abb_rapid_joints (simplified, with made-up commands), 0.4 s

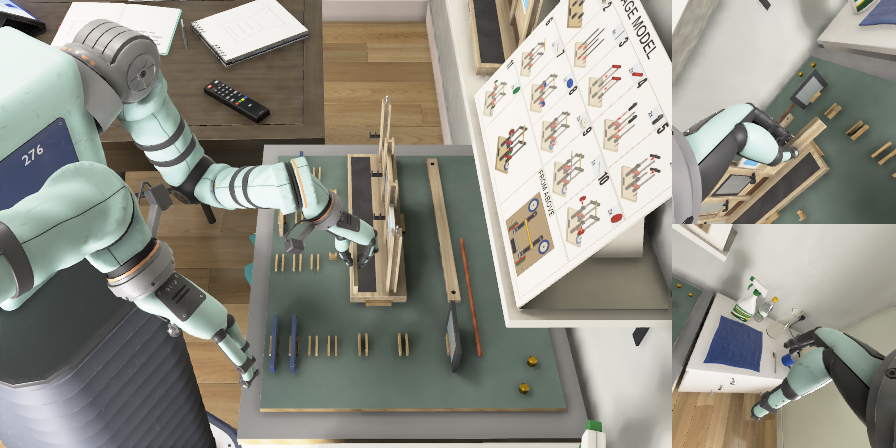R joints 120 55 -88 117 -124 91 -117, 431 -55 454, 0 0 -100, 100 0 0, 81, tips 13 -10 103, 18 89 104, 3 90 105. L joints 3 14 2 127 33 -119 72, 387 328 157, -1 3 -100, -85 -53 0, 3, tips 13 -31 105, 17 -46 106, 3 -46 106. Torso joints 340. Base. Camera 746 -316 1106, -34 56 -76, 85 53 0
T_ROB_R: MoveAbsJ [120.4,54.6,-88.3,117.2,-124.2,91.4,-116.6], v10, fine, tool0;
T_ROB_R: g_MoveTo 80.6;
T_ROB_R: Set_thumb [12.6,-10.3,103.3];
T_ROB_R: Set_index [17.8,89.0,104.3];
T_ROB_R: Set_middle [3.4,89.6,105.3];
T_ROB_L: MoveAbsJ [2.5,14.4,1.7,127.0,33.4,-119.4,72.0], v10, fine, tool0;
T_ROB_L: g_MoveTo 2.6;
T_ROB_L: Set_thumb [12.6,-30.9,104.6];
T_ROB_L: Set_index [17.1,-45.9,106.1];
T_ROB_L: Set_middle [3.3,-46.5,105.7];
Set_torso [339.5];
Set_base [0.0,0.0,0.0];

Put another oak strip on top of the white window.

T_ROB_R: MoveAbsJ [120.5,54.6,-88.3,117.1,-124.2,91.5,-116.7], v10, fine, tool0;
T_ROB_L: MoveAbsJ [10.8,16.2,18.2,128.6,50.2,-135.8,67.7], v300, fine, tool0;
T_ROB_L: g_MoveTo 0.0;
T_ROB_L: Set_thumb [13.9,-44.9,98.9];
T_ROB_L: Set_index [16.6,-35.1,102.0];
T_ROB_L: Set_middle [3.7,-40.8,103.6];
Set_base [0.1,-0.1,0.0];
